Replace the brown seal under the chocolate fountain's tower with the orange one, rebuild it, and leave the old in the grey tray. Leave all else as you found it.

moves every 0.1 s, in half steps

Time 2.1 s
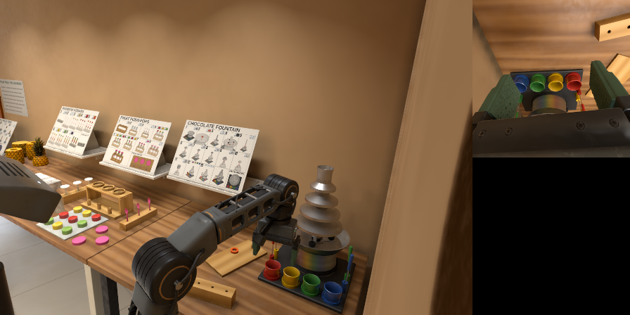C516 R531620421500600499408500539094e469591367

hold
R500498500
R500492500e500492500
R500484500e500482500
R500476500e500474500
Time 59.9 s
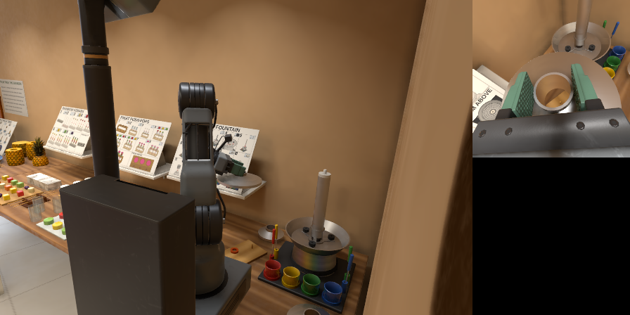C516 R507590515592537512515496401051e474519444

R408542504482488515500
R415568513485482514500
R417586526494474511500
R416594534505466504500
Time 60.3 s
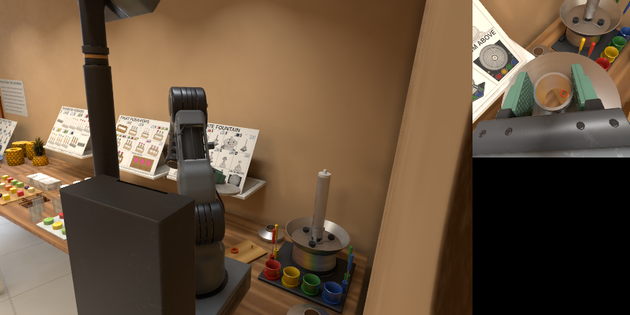C516 R488603518586546520528488405051e466522449

R417596539512460496500
R418592548518456491500
R416590553520452490500
R413586555517450495500
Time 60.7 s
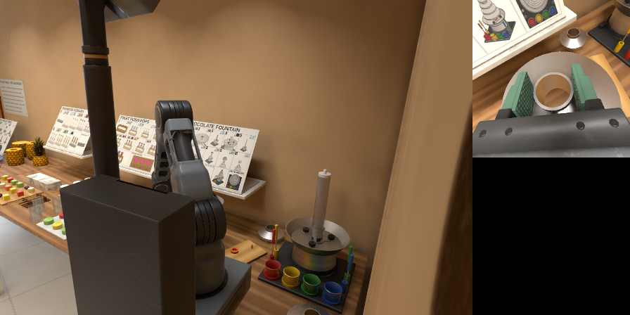C516 R470622528578538550556496417051e454534460

R410586553511448499500
R408586553506448500500
R407588548502448501500
R408590544499446502500
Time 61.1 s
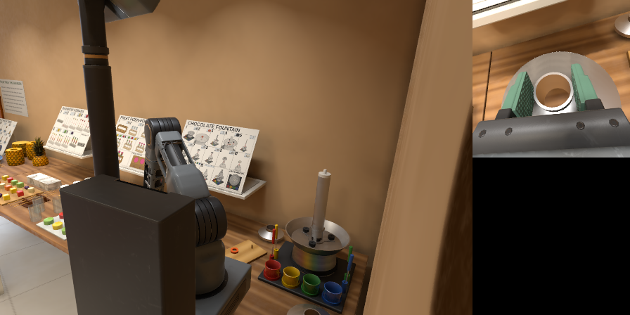C516 R450640539554534577582500443051e444548468

R417590539499448502500
R438586527500458500500
R461580516500470500500
R481568506499482502500
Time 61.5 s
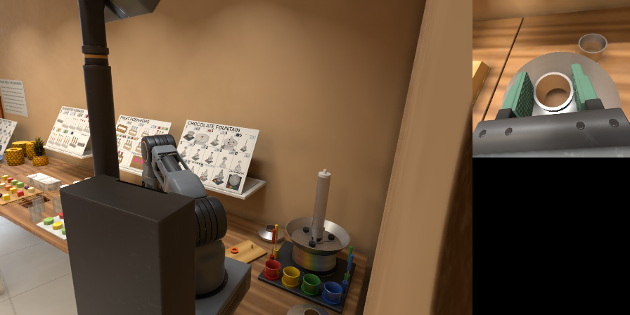C516 R436658545529534590595500470051e440563473

R495554502
R500530500
hold
hold
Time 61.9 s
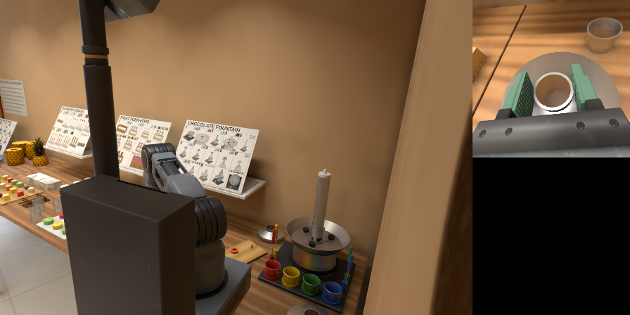C516 R436665545525534590596501473051e439569475

hold
R500502500
R500504500
R501508498501500498500
R503510499
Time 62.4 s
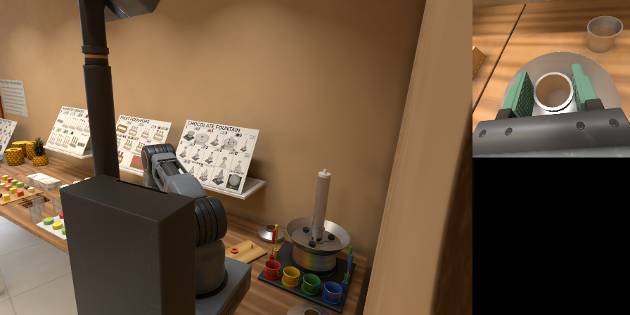C516 R436666545526534590596500473051e439570476

R500510500
R500508500
R500500500
hold
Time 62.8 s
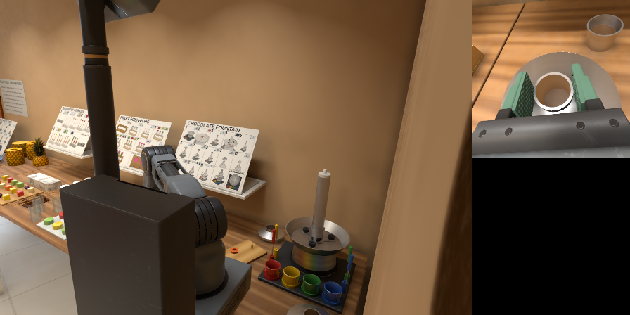C516 R436667545526534590596500473051e439571476

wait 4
R500500500500500500521
hold
hold
hold
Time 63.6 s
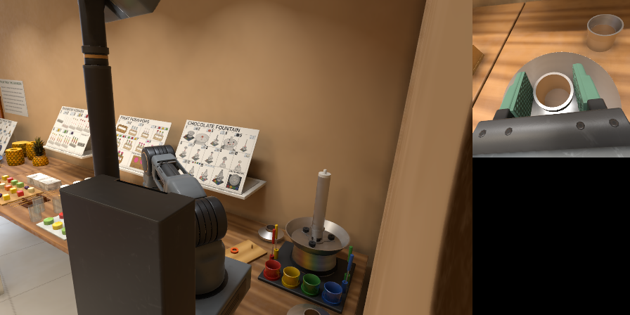C516 R436667545526534590596500473059e439571476

hold
hold
hold
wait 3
R498478493
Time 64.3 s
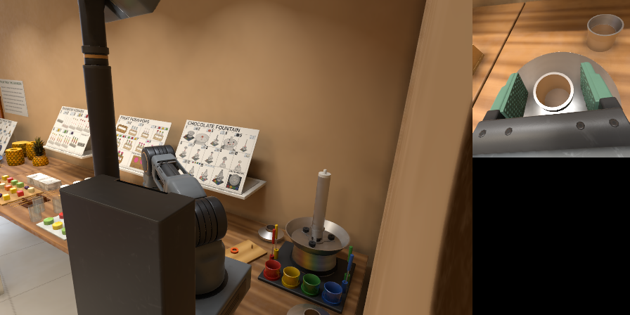C516 R436667545526534590596500473072e439571476

R503454486498502499460
R523434483493512495500
R548424485489520490500
R572416489486526487500
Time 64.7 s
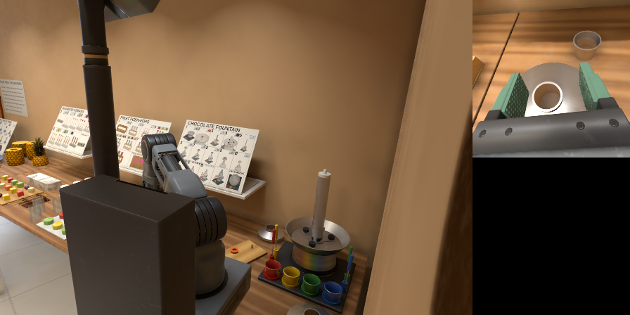C516 R440654542534537587594495466065e441558472

R591412489485530488500
R599410488485532488500
R602414487487530489500
R603414485487530489500
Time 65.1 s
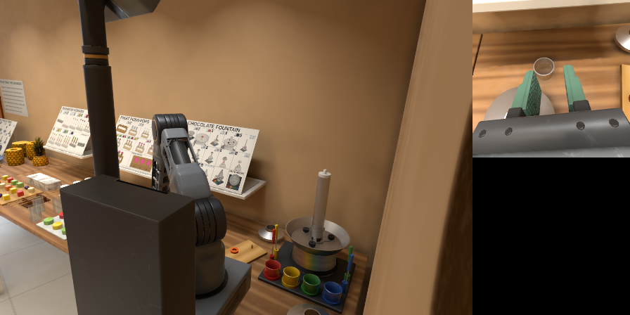C516 R460636539554542573584483448032e452541467

R604414481489528490500
R605414479491528490500
R606416475491530490500
R607420473494530492500
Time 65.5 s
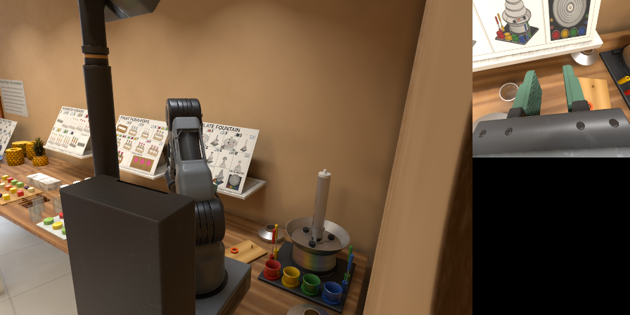C516 R482618535570542557570473434032e464529459

R608422474499532491500
R612428471501534490500
R615434472505536493500
R620442472508536494500
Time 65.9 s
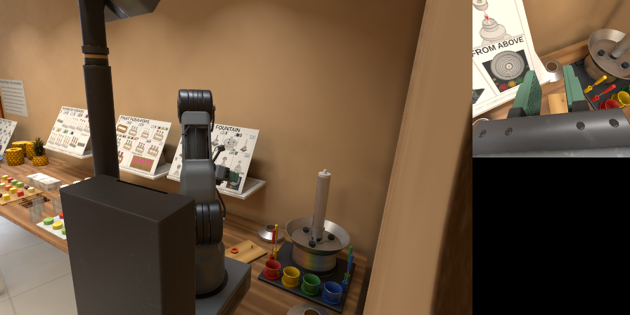C516 R502604530582539542554470421032e473523452

R622452470511536498500
R623460469513532500500
R624462465511528504500
R621462457509524505500
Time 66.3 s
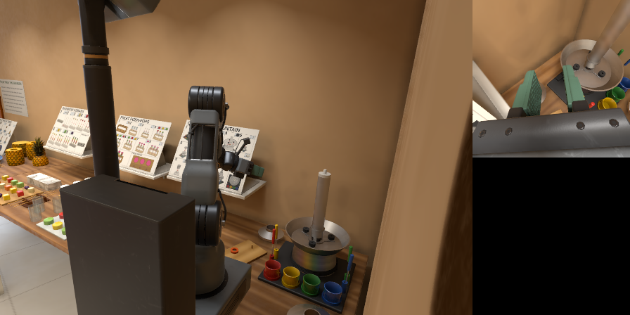C516 R531594523590536522532478408032e482520448

R618460452508520507500
R613458448509518510500
R610454445509516510500
R608452444509516510500
